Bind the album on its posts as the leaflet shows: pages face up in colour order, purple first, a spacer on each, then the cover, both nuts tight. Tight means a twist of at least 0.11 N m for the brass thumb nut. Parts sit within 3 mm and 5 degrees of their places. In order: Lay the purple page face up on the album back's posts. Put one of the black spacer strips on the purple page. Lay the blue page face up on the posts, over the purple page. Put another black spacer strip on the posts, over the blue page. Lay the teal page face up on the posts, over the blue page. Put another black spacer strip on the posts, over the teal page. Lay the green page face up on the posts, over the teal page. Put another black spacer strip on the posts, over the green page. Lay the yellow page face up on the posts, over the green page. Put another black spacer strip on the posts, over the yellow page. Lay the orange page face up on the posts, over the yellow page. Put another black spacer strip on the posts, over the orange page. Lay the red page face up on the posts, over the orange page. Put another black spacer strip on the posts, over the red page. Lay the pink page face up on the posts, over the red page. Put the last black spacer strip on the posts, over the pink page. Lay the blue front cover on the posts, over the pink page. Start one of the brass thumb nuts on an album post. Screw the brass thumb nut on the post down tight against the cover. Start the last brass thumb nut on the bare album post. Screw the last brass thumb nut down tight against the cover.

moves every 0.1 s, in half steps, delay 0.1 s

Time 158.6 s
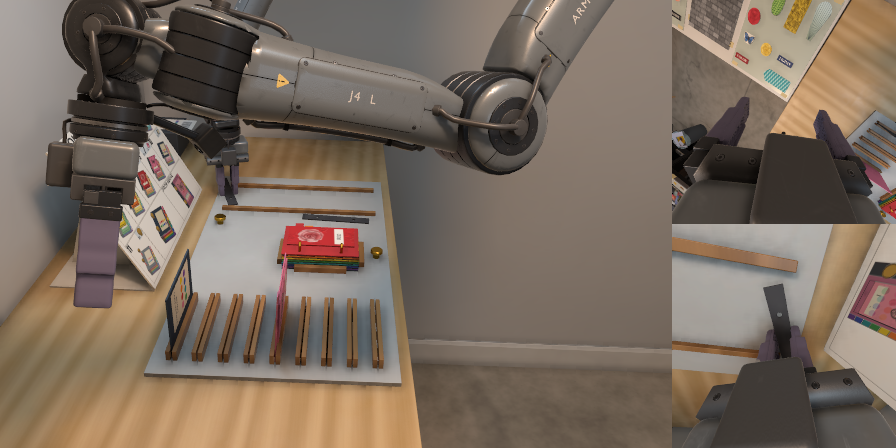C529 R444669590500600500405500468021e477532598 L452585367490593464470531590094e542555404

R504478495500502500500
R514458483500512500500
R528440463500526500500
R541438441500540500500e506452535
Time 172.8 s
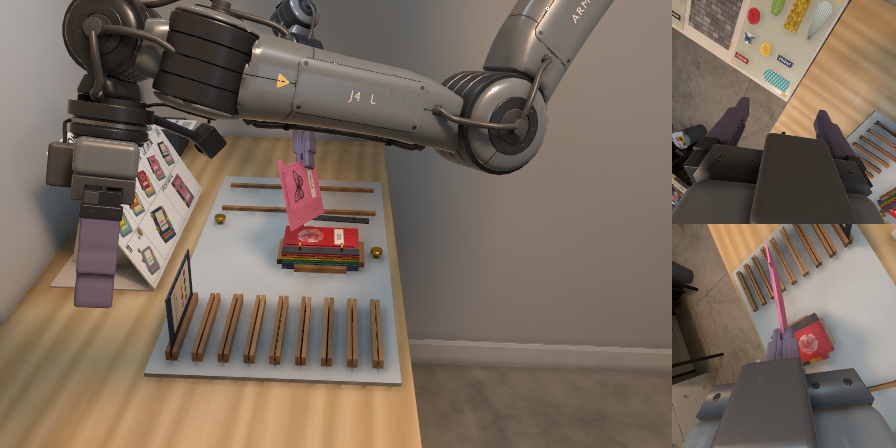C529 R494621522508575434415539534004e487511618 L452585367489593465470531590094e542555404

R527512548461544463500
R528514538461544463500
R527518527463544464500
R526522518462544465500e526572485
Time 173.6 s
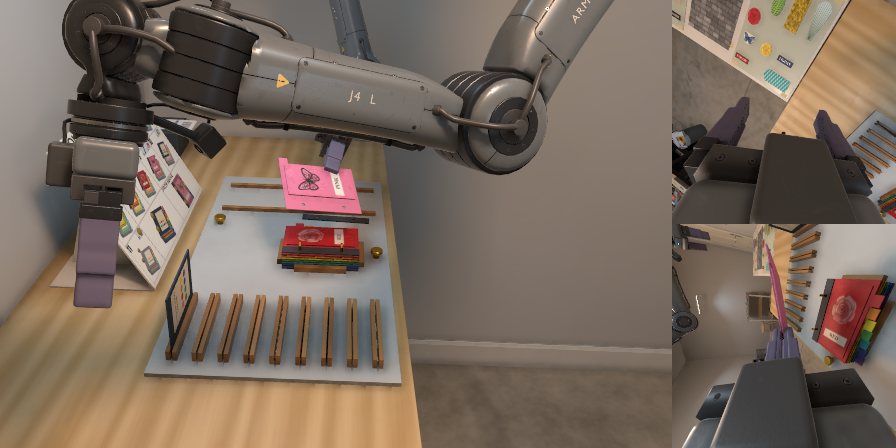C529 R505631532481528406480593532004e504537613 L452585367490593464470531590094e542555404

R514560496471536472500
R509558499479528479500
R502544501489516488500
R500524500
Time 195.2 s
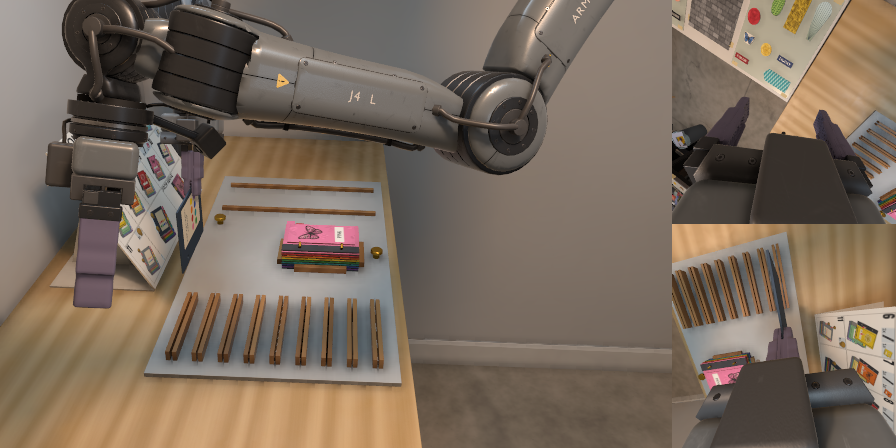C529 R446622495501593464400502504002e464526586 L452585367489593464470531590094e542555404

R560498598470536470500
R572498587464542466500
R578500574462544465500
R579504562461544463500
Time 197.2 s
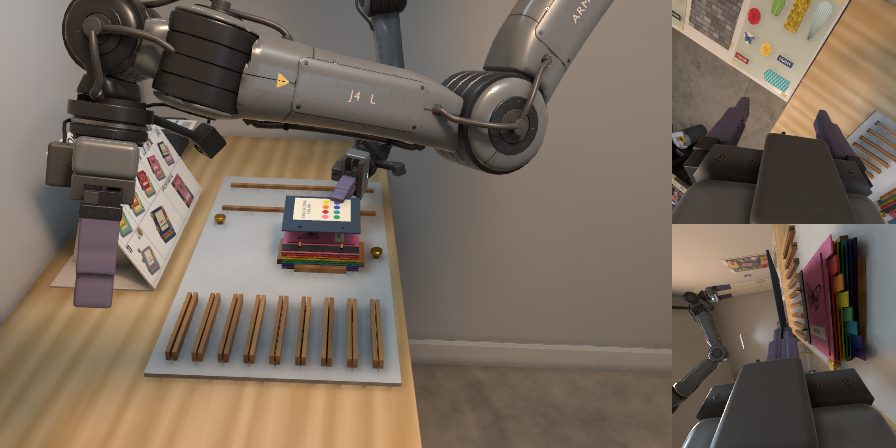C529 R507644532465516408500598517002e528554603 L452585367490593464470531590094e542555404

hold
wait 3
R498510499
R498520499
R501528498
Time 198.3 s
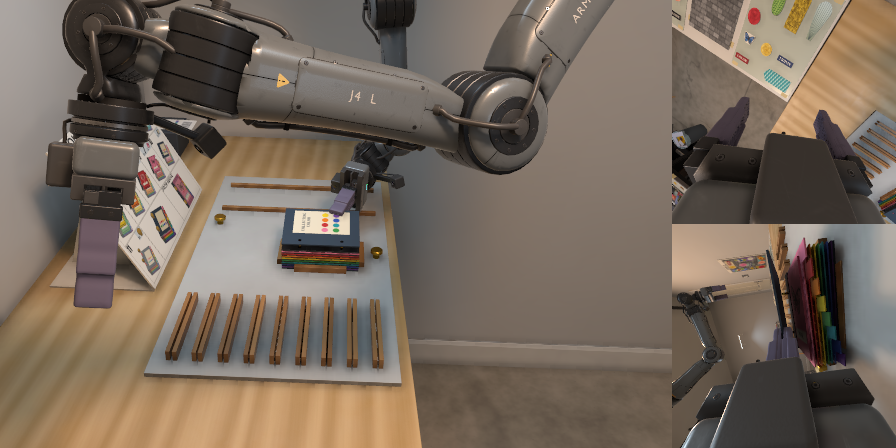C529 R507652532465517408500598518002e533560596 L452585367490593464470531590094e542555404

R500504500504500499500
hold
R500500500502500501500
hold
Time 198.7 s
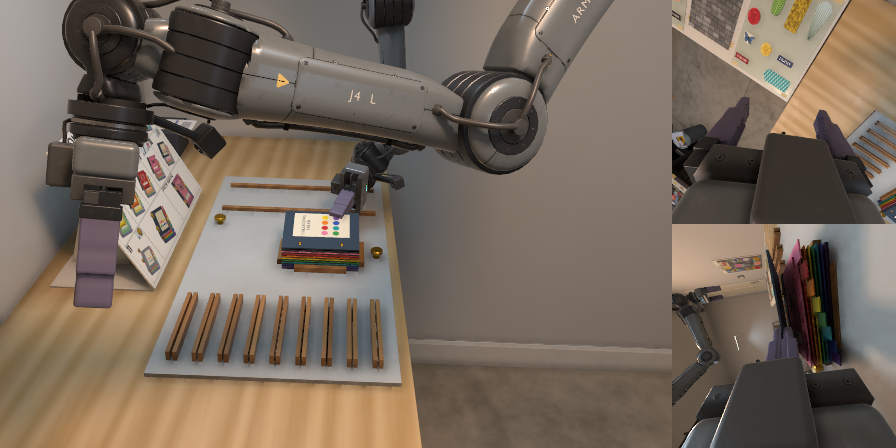C529 R507653532465520408500598521002e531559596 L452585367490593464470531590094e542555404

hold
hold
R500500500500500500510
hold
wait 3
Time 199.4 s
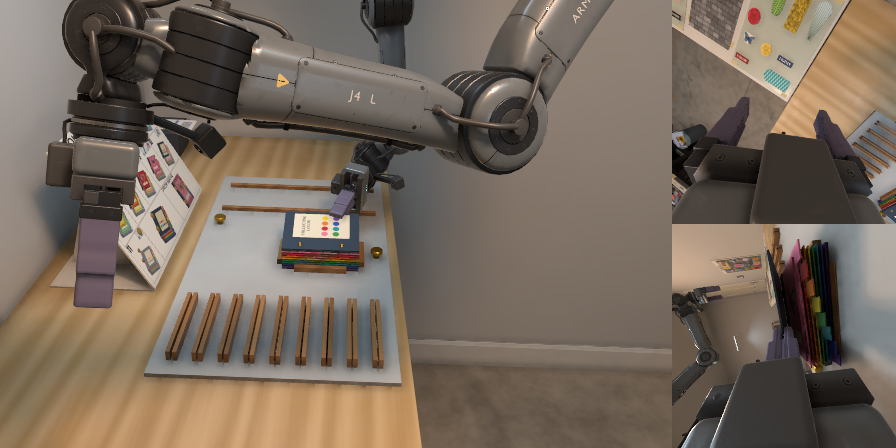C529 R507653532465520408500598521012e531559596 L452585367490593464470531590094e542555404

hold
R499498502
R500498508
R499496516500498500500
R499486523504488501500
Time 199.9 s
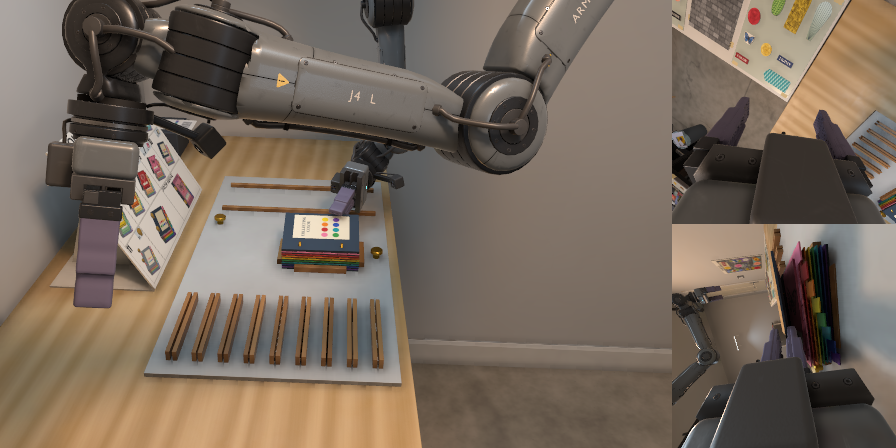C529 R507652533466520408500598521012e531559597 L452585367490593464470531590094e542555404

R496476526510474503500
R487470523519452508500
R482468518526432512500
R478474516527426515500e354402533
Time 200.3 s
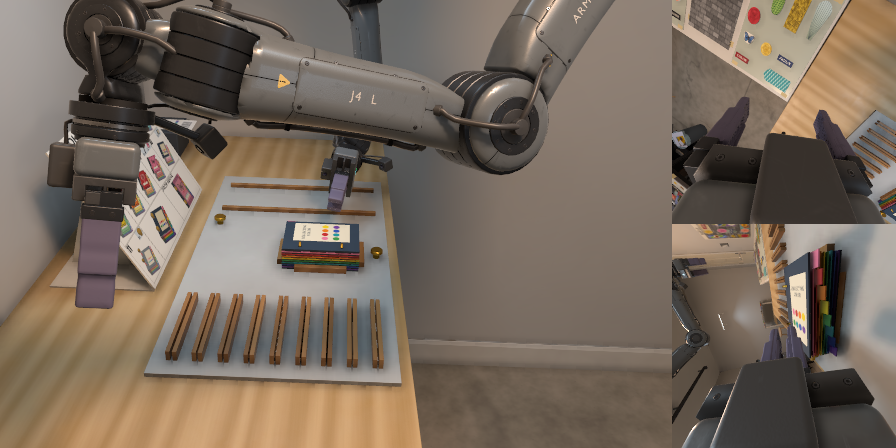C529 R505646538496531405486594531012e507545608 L452585367490593464470531590094e542555404

R478484516525426514500e390412517
R479488513523426515500e411434498
R471492514521426519500e422454480
R468496517521426521500e431474466
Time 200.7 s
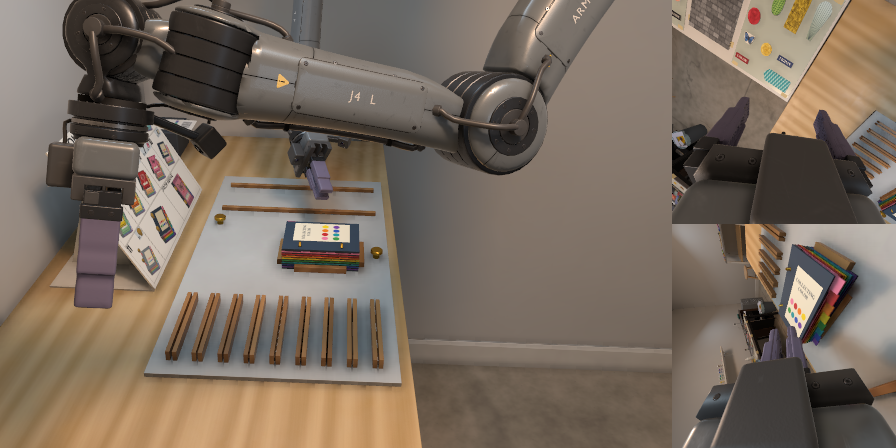C529 R500644540533547418461586533012e491532610 L452585367490593464470531590094e542555404

R464498516518422524500e427484451
R455500518516412530500
R445502523515404534500
R438504525510402536500
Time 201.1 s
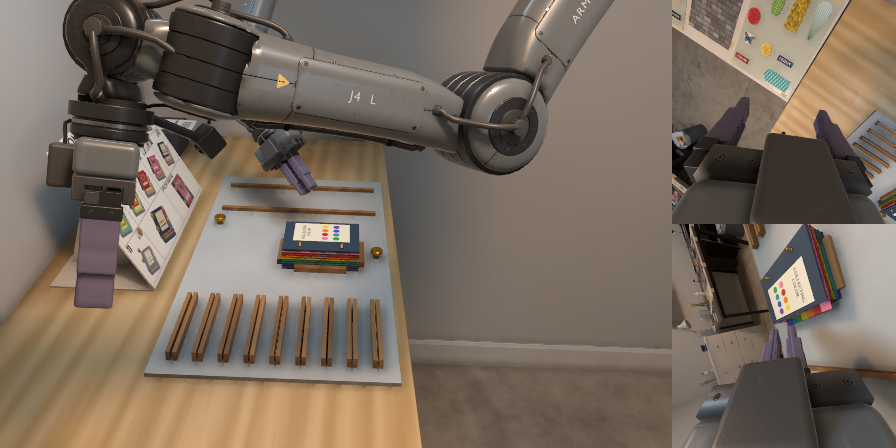C529 R490644545562568462427569504012e471527596 L452585367490593464470531590094e542555404

R434506526505400539500
R430506523500400540500
R427506519494400540500
R426506517488400538500e467470458
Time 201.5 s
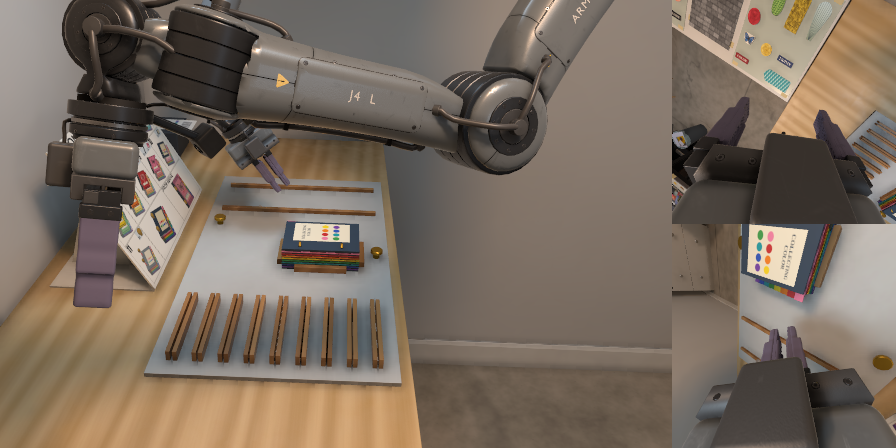C529 R478645550554584501425549455012e462524585 L452585367490593464470531590094e542555404

R423506514483400536500e476470476
R422510508477402533500e493482502
R427518507474404530500e509494526
R432528504471404527500e515498534
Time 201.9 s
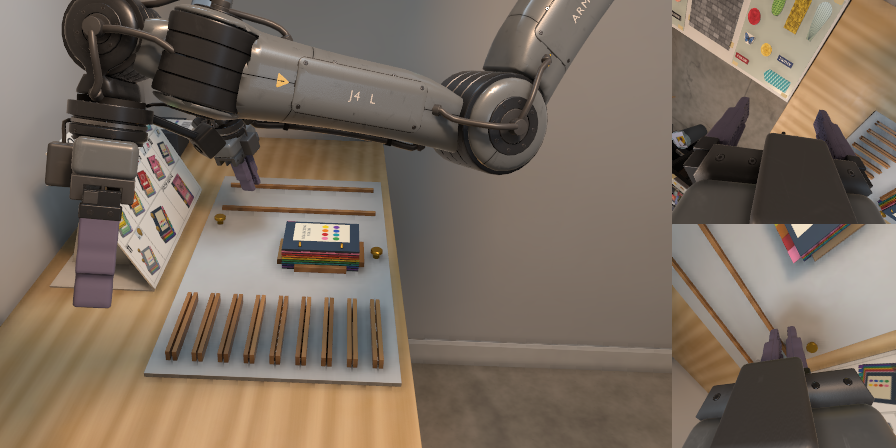C529 R461647553522596516469523408012e458519580 L452585367490593464470531590094e542555404

R439536500470410522500e516504530
R453544498474426515500e518516522
R469544499480446511500
R484532499488470505500
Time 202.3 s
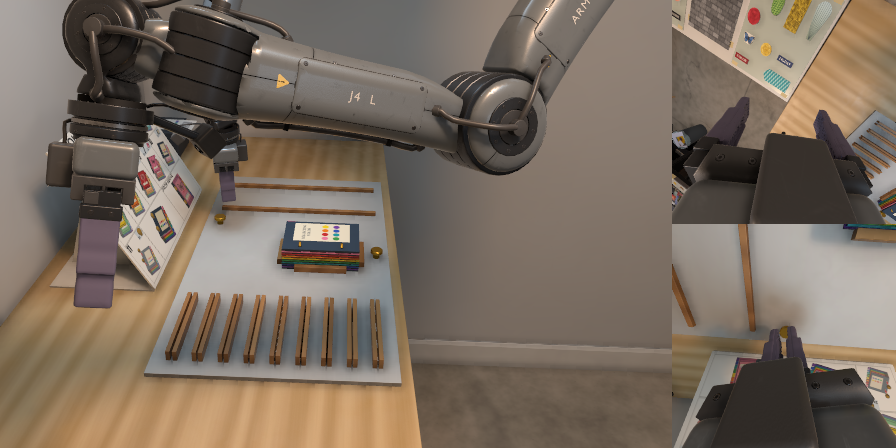C529 R449657553501600502531502405012e462521586 L452585367490593464470531590094e542556404

R494518498495490503500
R499508498498498501500
R500502500
hold
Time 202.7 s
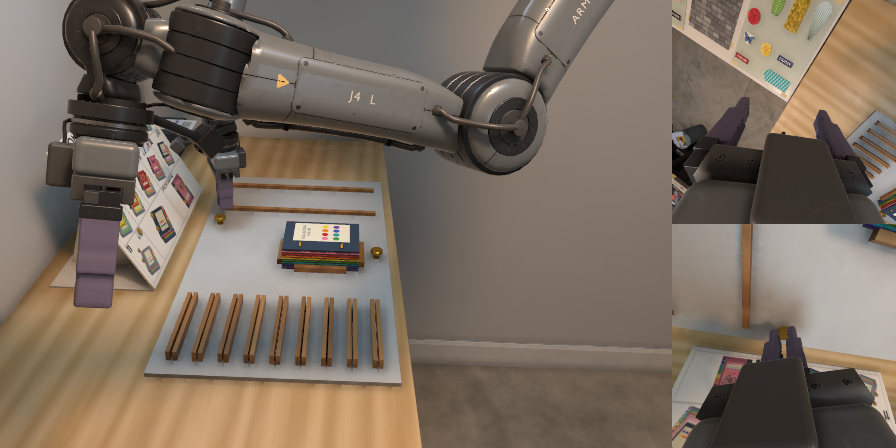C529 R448659553500600500536500407012e462523586 L452585367490593464470531590094e542556404

hold
hold
hold
hold
R500500500500500500523
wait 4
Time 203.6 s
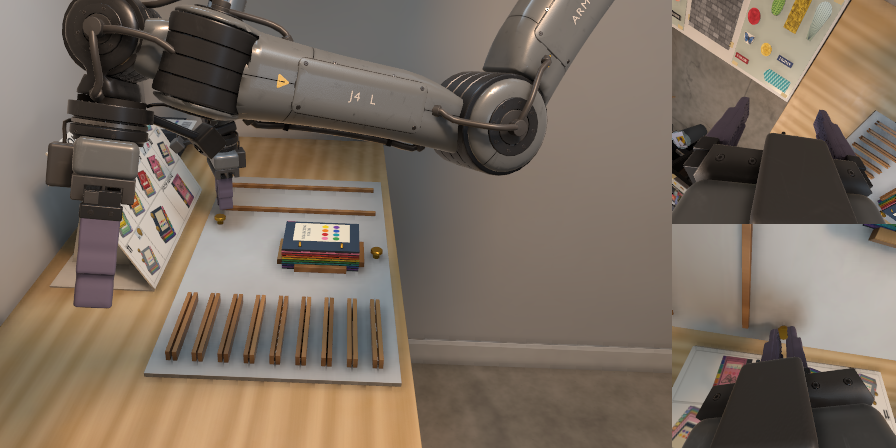C529 R448659553500600500536500407014e462523586 L452585367490593464470531590094e542556404

hold
hold
hold
R498504499
R492512498
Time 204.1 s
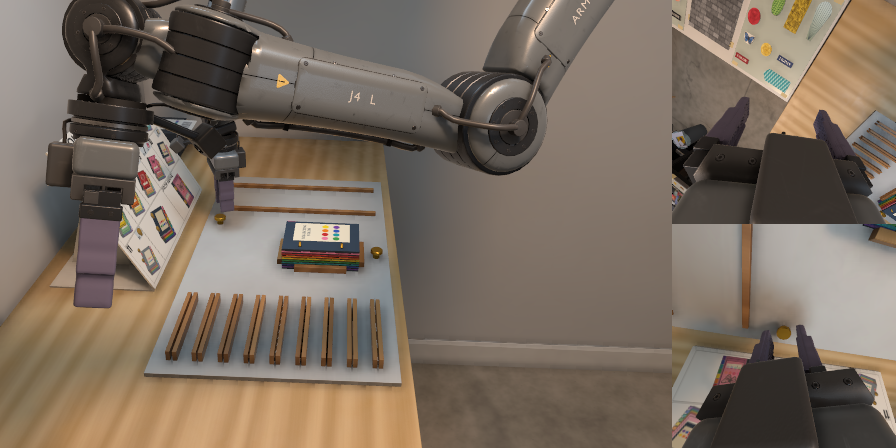C529 R448659553500600500536500407035e462523585 L452585367490593464470531590094e542556404

R487522496
R486532498
R492536500
R496528499
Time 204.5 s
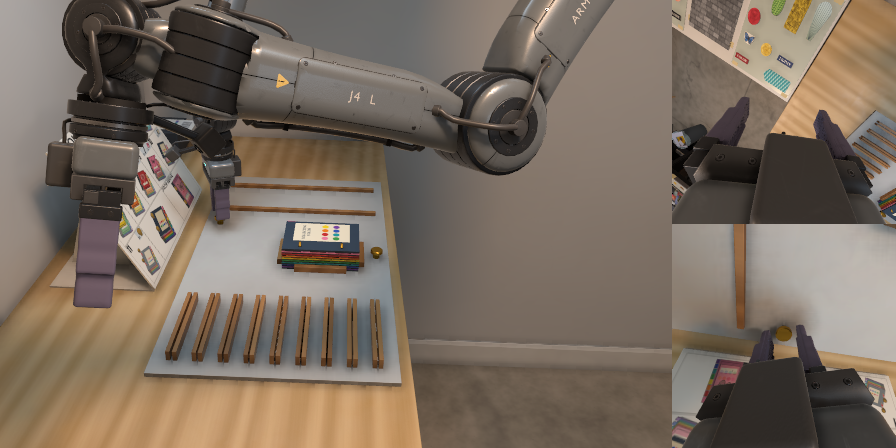C529 R446665553500600500536500407035e462526582 L452585367490593464470531590094e542556404

R500518500
hold
hold
hold
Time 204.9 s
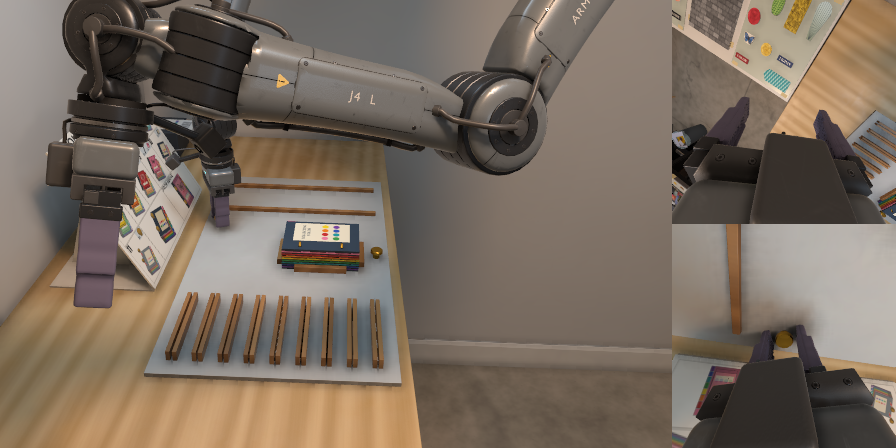C529 R446668553500600500536500407035e462530579 L452585367490593464470531590094e542556404

R498500499500500500484
hold
R500500500
hold
hold
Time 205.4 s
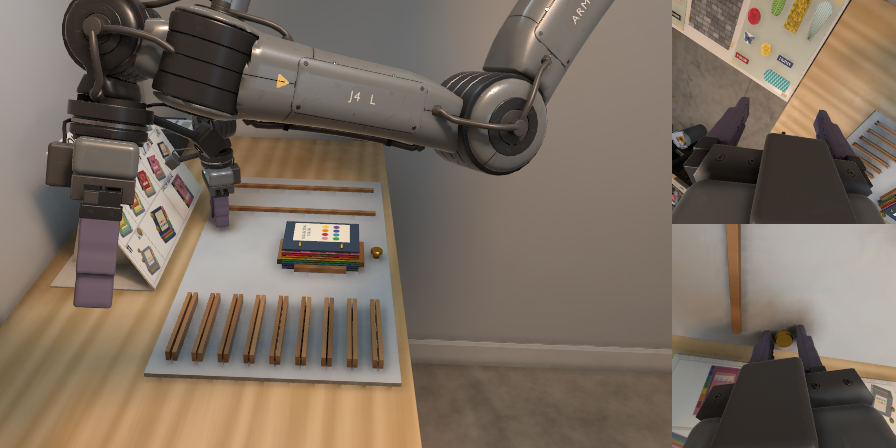C529 R445668553500600500536500407024e462530579 L452585367490593464470531590094e542556404

hold
hold
R500486500500498500493
R502468499500496500504
R509446492500482500500e498464535
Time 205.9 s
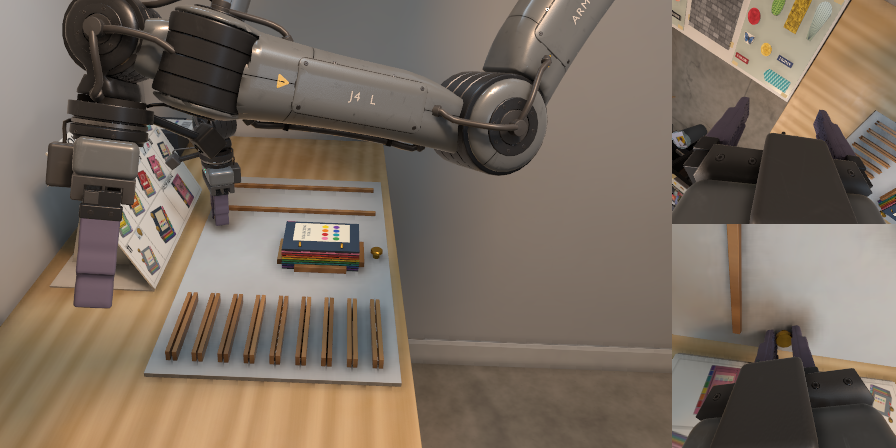C529 R446666552500600500537500407023e462527581 L452585367490593464470531590094e542556404

R521428479500464500500e497454539
R538432464500440500500
R553446451500418500500e493472510
R566466443501406498500e494492494
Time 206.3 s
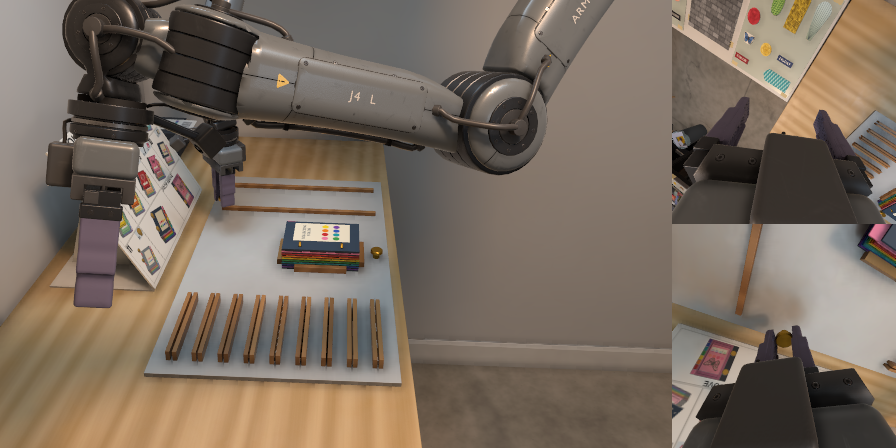C529 R452652547500600500567500425024e461519587 L452585367489593464470531590094e542556404

R569482440501404498500e491504476
R567494437500402500500e490516465
R569500438500402500500e488518459
R571500438500402500500e491526453
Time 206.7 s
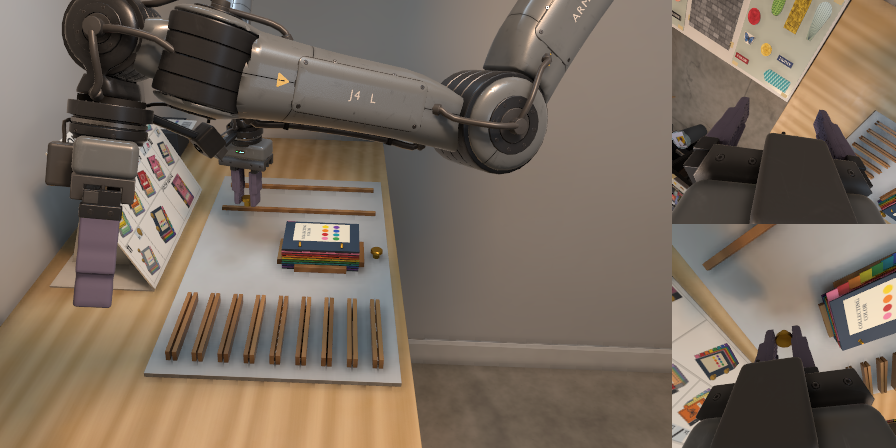C529 R466648533500600500599500490024e459521580 L452585367490593464470531590094e542555404

R567498437500400500500e490524445
R569502440501402498500
R567504439501406498500
R555508450500422500500
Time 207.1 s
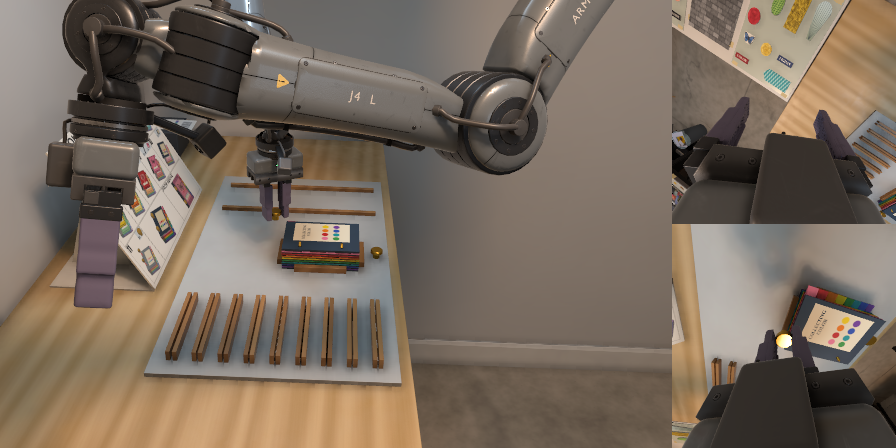C529 R482649520500600500579500561024e456526565 L452585367490593464470531590094e542555404

R540510464500444500500
R523508480500466500500
R509506492500486500500
R502504499
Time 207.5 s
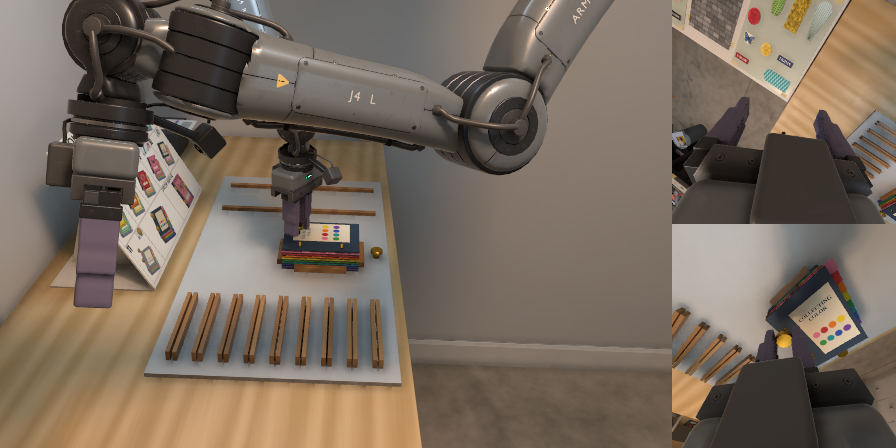C529 R489650513500600500553500585024e455528557 L452585367490593464470531590094e542555404

hold
R501500498498500499500
hold
R498498501500500500500
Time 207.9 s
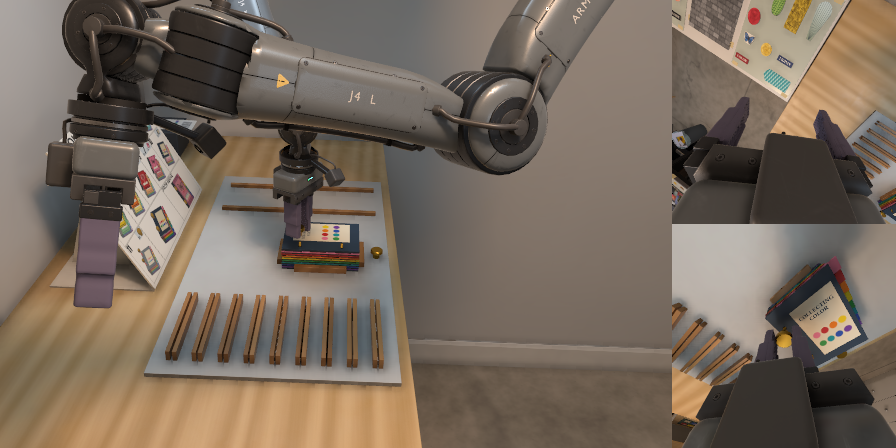C529 R489651513500600500551500586024e456528557 L452585367490593464470531590094e542555404

hold
R500500500
hold
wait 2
R503504497
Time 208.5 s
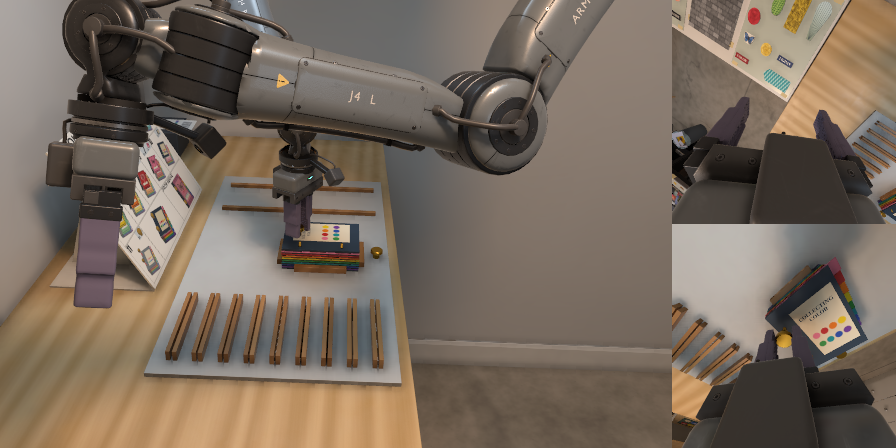C529 R489651513500600500551500586024e456528557 L452585367490593464470531590094e542555404

R506508495
R507512498
R504516499
R502516501
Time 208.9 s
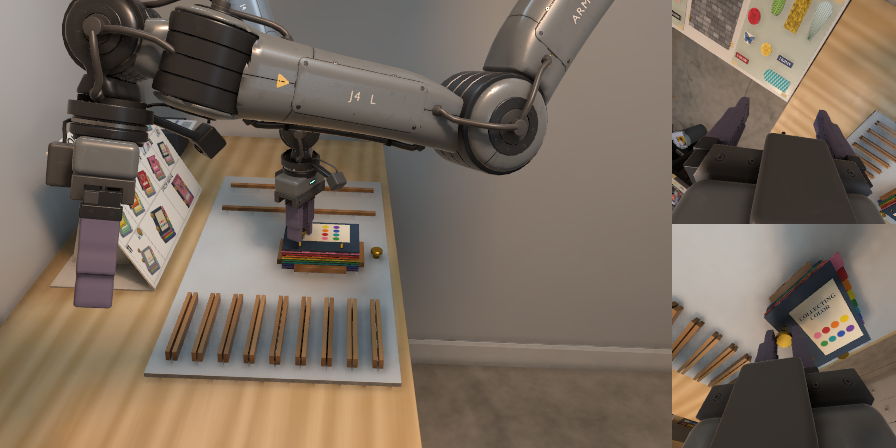C529 R490653512500600500551500586024e457530555 L452585367490593464470531590094e542555404

R500514500
R500510500
R501506498
hold
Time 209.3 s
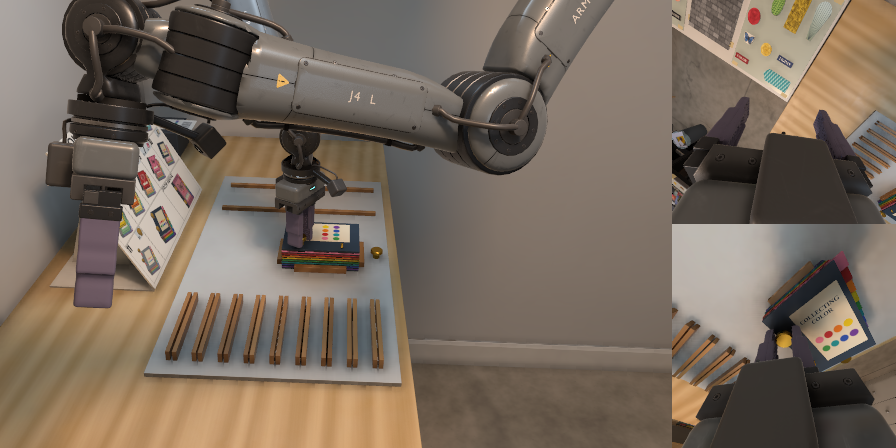C529 R490656512500600500551500586024e457532555 L452585367490593464470531590094e542555404

R500502500
hold
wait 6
R501502498500548500500
R501502498500598500500
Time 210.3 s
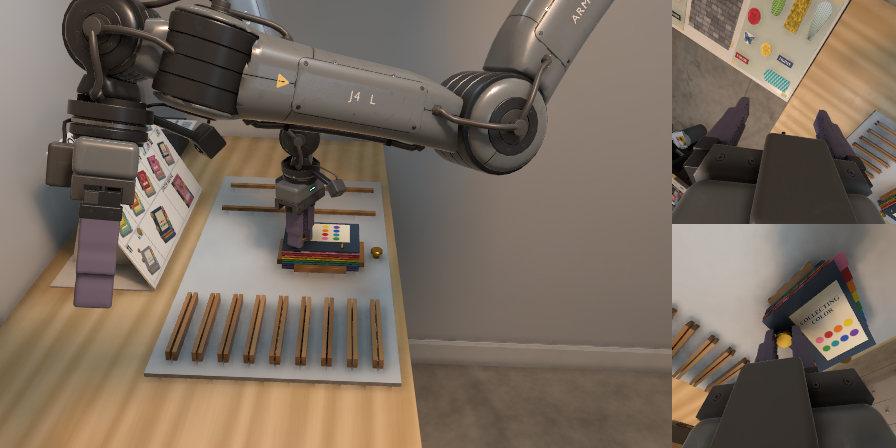C529 R490656512500600500555500583024e457532555 L452585367490593464470531590094e542555404

R501502498498616499500
R501502498500616500500
R501502498500616500500
R501502498500618500500
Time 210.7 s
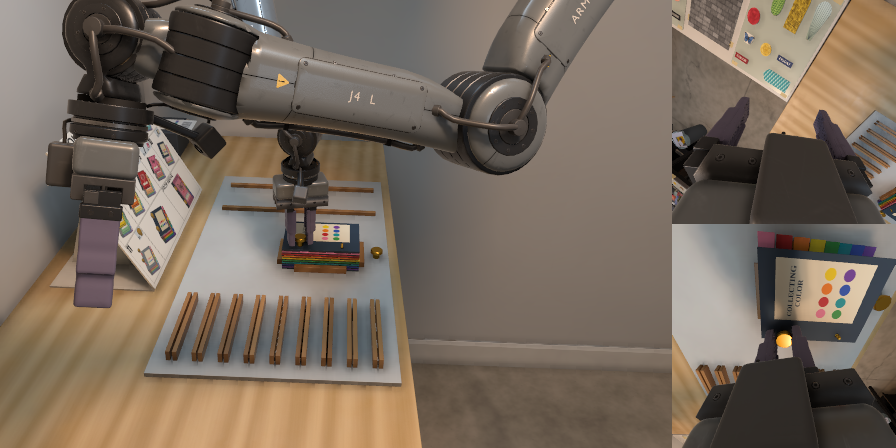C529 R490656512500600500600500502024e464539566 L452585367489593464470531590094e542555404

R501502498500618500500
R501502498500616500500
R501502498500616500500
R501502498500618500500
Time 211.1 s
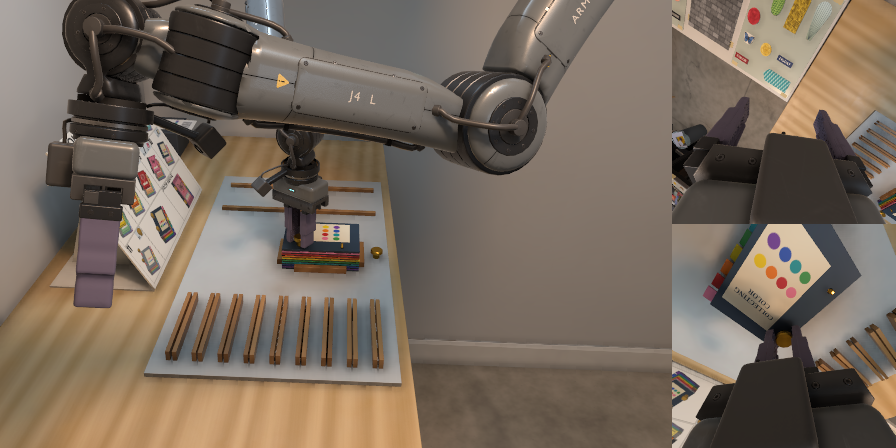C529 R490656512501600500573500432024e469543572 L452585367489593465470531590094e542555404

R501502498500618500500
R500502500500618500500e531520522
R500502500500616500500
R500502500500616500500
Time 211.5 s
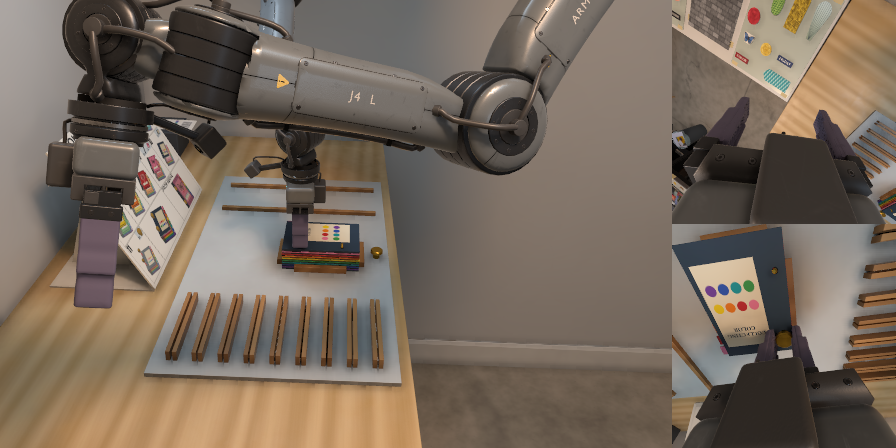C529 R490656512500600500482500402024e478549579 L452585367490593464470531590094e542556404

R500500500500616500500
R500500500500618500500
R500500500500616500500
R500500500500616500500
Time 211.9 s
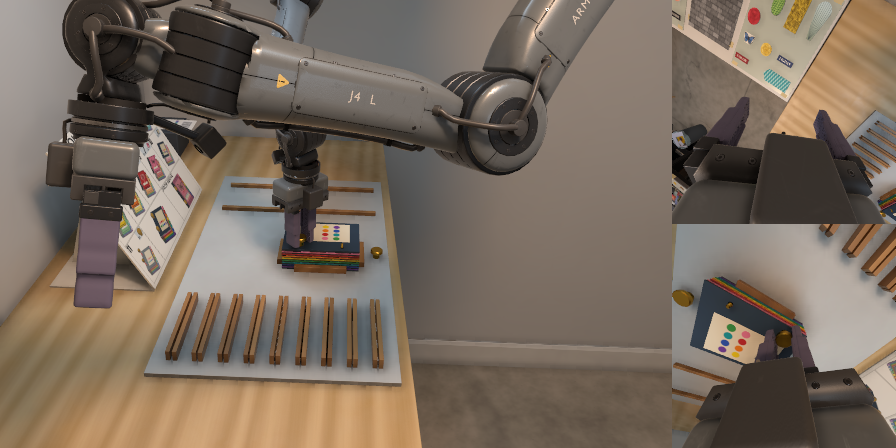C529 R490656512500600500413500451024e487554583 L452585367490593464470531590094e542556404

R500500500500616500500
R500500500500616500500e546520508
R500500500500616500500
R500500500500616500500
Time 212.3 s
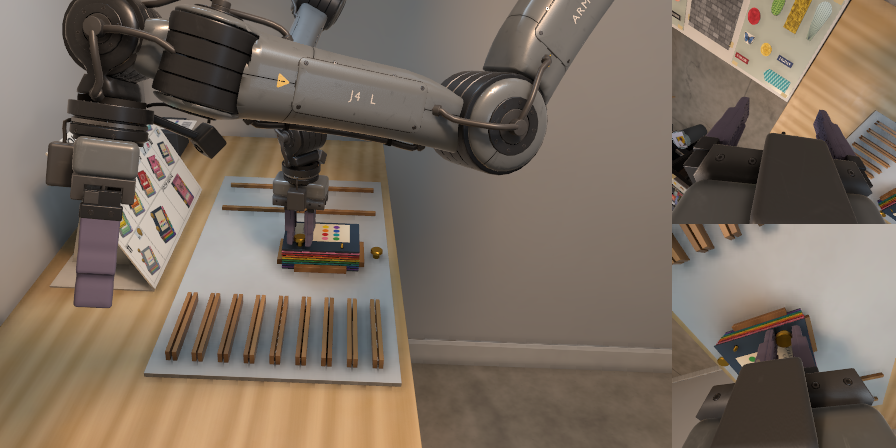C529 R490656512499600500404499526024e495557585 L452585367489593464470531590094e542555404

R500500500500616500500
R501500498498614499500
R501500498498614499500
R501500498500616500500e574522491
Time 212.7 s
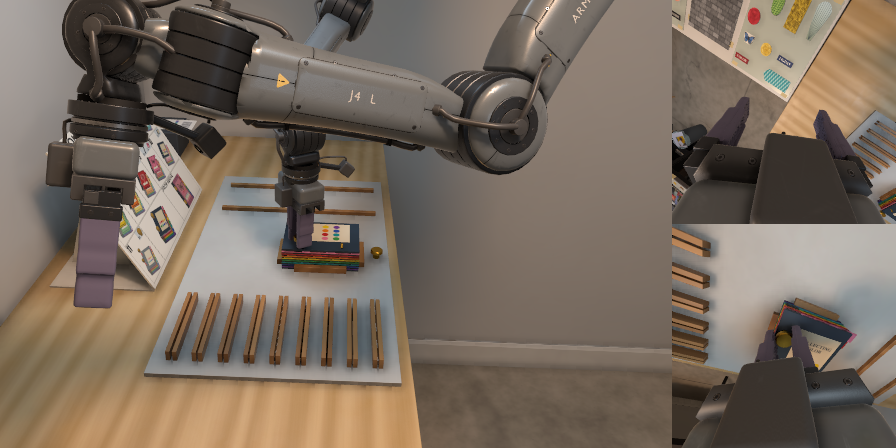C529 R490656512500600500469500595024e514564585 L452585367490593465470531590094e542555404

R501500498500616500500
R501500498498616499500
R501500498498614499500
R501500498498614499500e574510477
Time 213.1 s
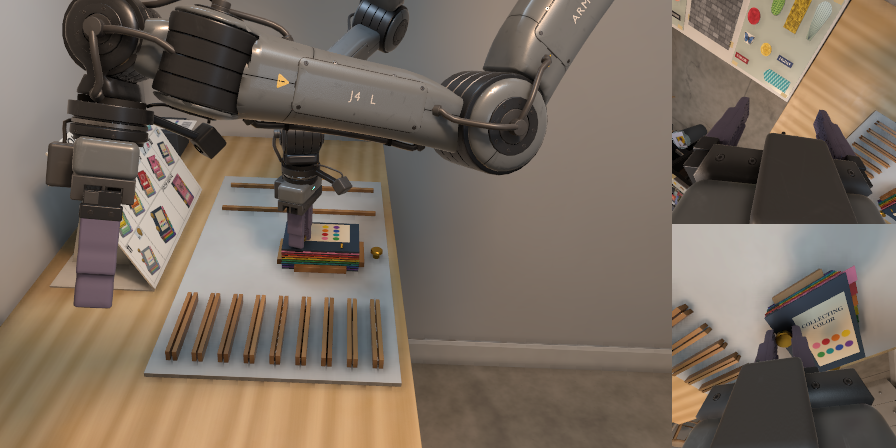C529 R490656512500600500554500584024e532568581 L452585367490593464470531590094e542555404

R501500498500616500500
R501500498500616500500
R501500498500616500500
R501500498500614500500e566500455
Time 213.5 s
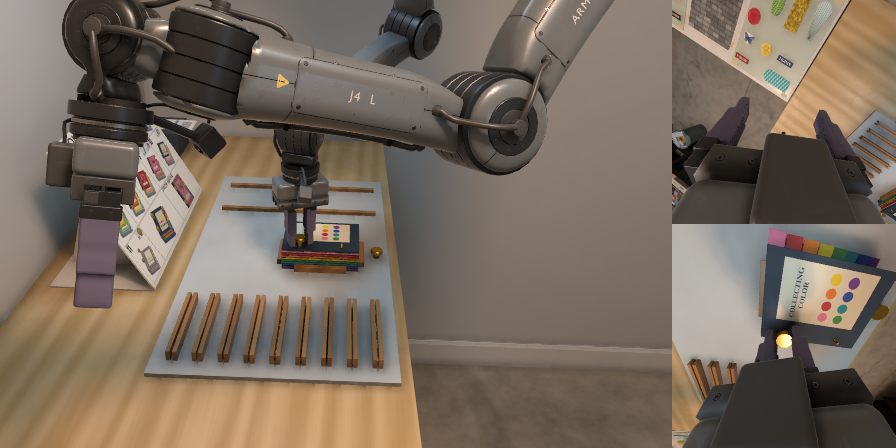C529 R490656512500600500599500511024e546569574 L452585367490593464470531590094e542556404

R499500498499614502500e569498438
R499500498500616500500e563500423
R499500498500616500500e550500413
R499500496499606502500e539496405
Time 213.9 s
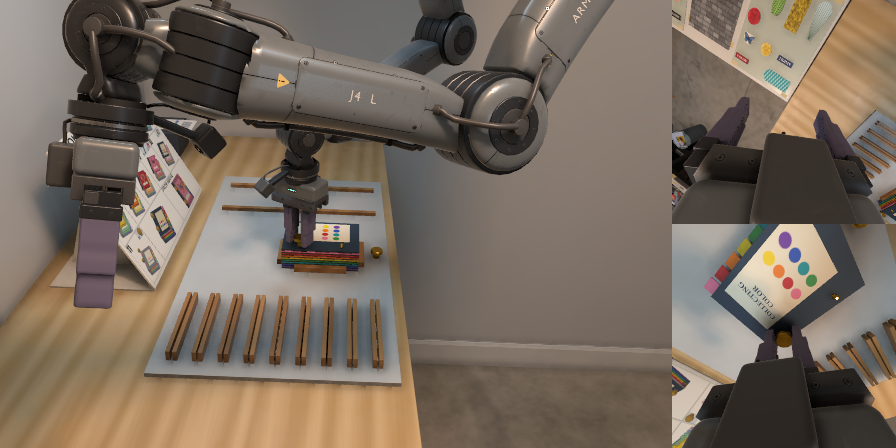C529 R490656512500600500572500430024e560569559 L452585367490593464470531590094e542555404

R501500496500566500500
R501500496500522500500
hold
hold
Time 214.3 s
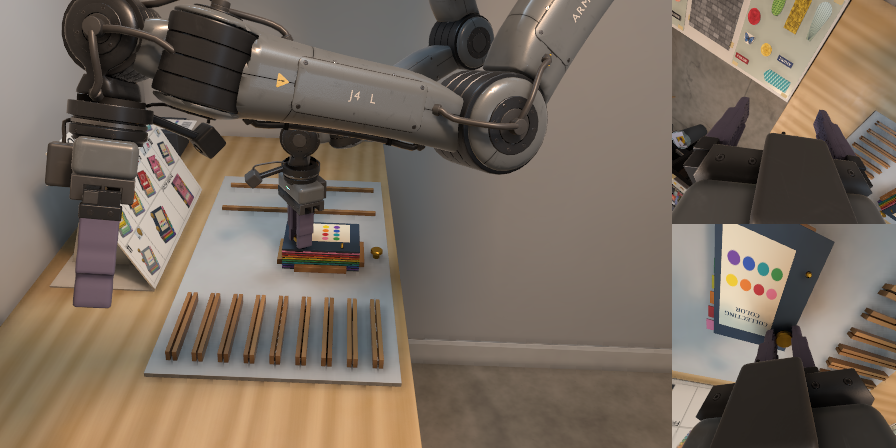C529 R491656512500600500548500413024e563568550 L452585367490593464470531590094e542555404

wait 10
R498500499500500500511
hold
hold
hold
hold
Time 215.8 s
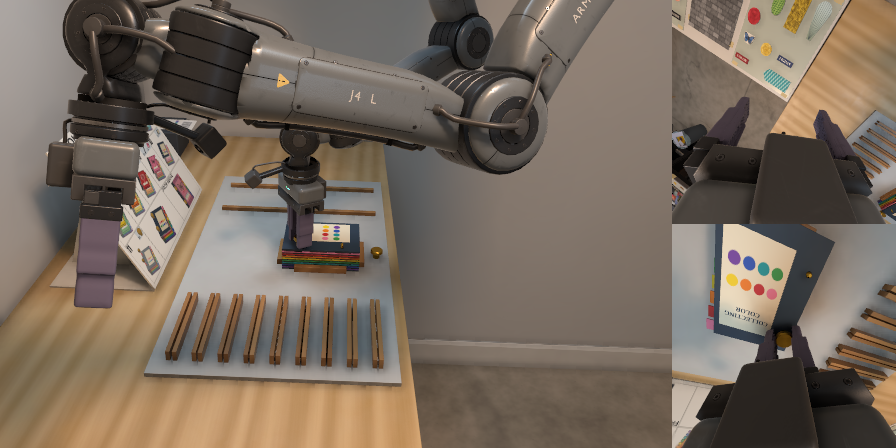C529 R491656512500600500549500413024e562568551 L452585367490593464470531590094e542555404

hold
R502500501500492500500
R500500500500452500500
R500500500500408500500
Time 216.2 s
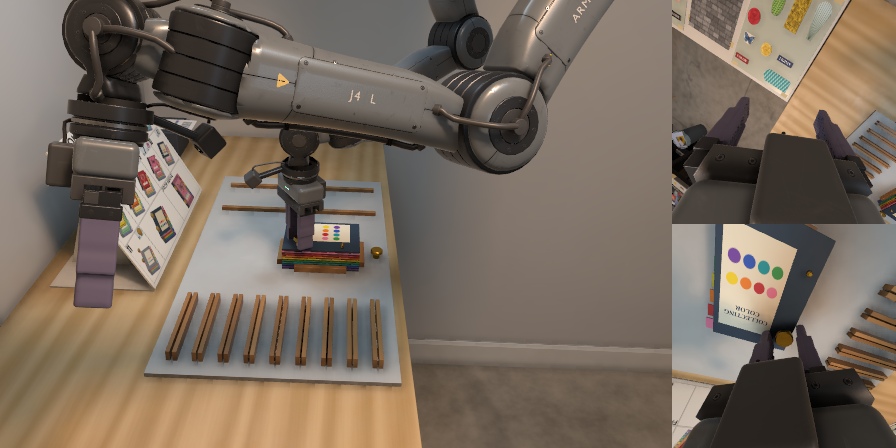C529 R490656512500600500551500414035e562568551 L452585367490593464470531590094e542555404

R499500502500388500500
R500500500500384500500
R500500500498384499500
R500500500498386499500e471500546
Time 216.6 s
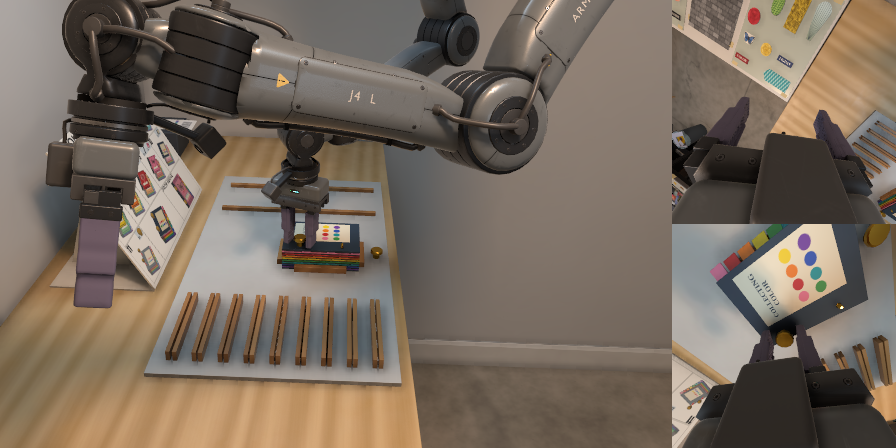C529 R490656512500600501599500486035e556569565 L452585367490593464470531590094e542555404

R500500500500386500500
R498500499500386500500
R501500498498386499500
R501500498499386498500
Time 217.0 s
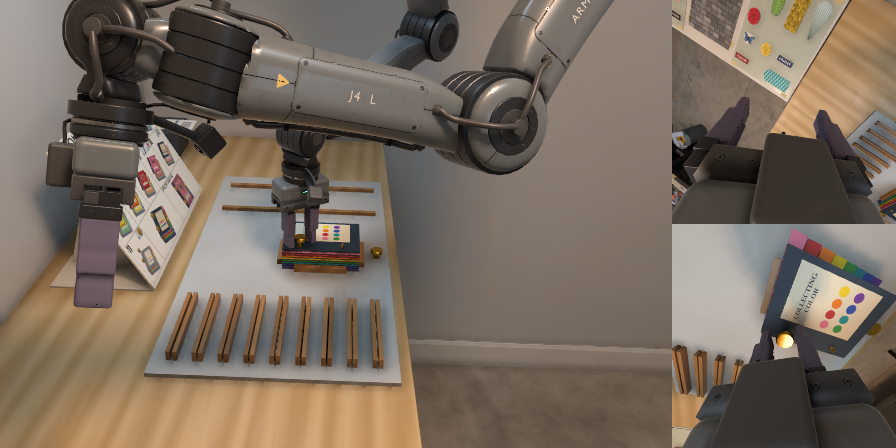C529 R490656512499600501574500567035e548569574 L452585367490593464470531590094e542555404

R499500502501384498500e448500528
R500500500500386500500
R500500500500386500500
R501500498499386498500
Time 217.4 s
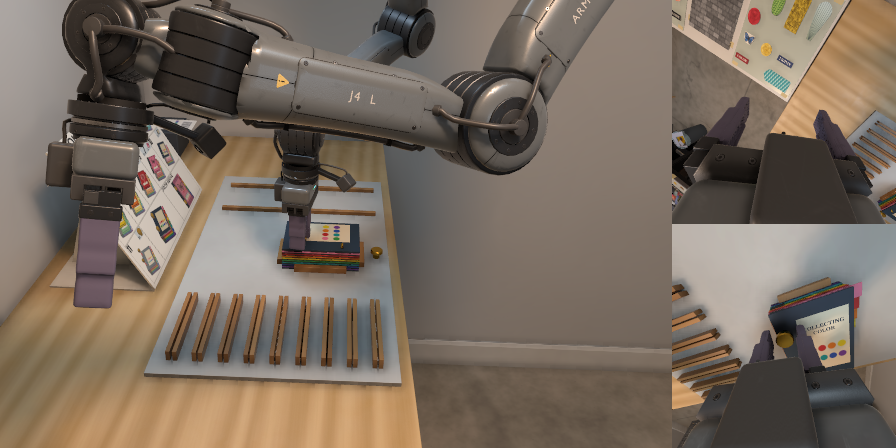C529 R490656512499600500495499600035e534568581 L452585367490593464470531590094e542555404

R498500499499386498500e421490520
R500500500500386500500
R499500502500386500500
R500500500501386498500
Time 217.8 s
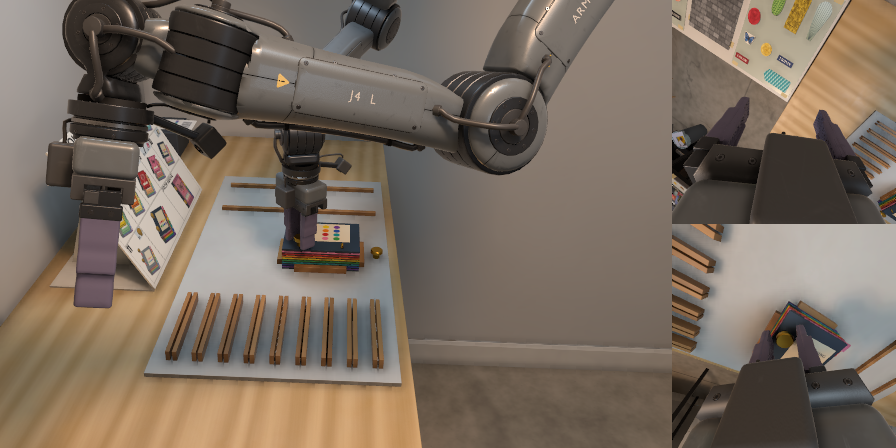C529 R490656512499600500426499568035e521566584 L452585367490593464470531590094e542555404

R500500500501386498500
R500500500500386500500
R500500500500386500500
R500500500500386500500
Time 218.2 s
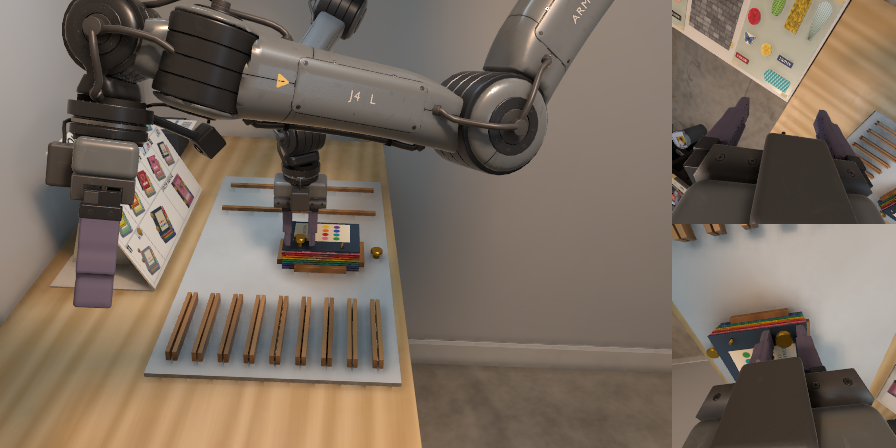C529 R490656512500600500401500487035e504561586 L452585367490593464470531590094e542555404

R500500500500384500500
R500500500500384500500
R501500498500386500500
R501500498501386498500
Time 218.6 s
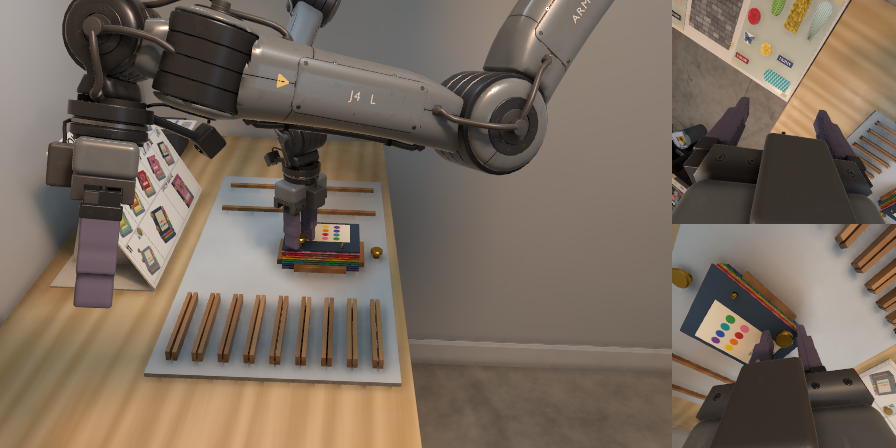C529 R490656512499600500457500410035e489555583 L452585367490593464470531590094e542555404

R500500500501384498500
R498500499500384500500
R500500500500386500500
R500500500500386500500
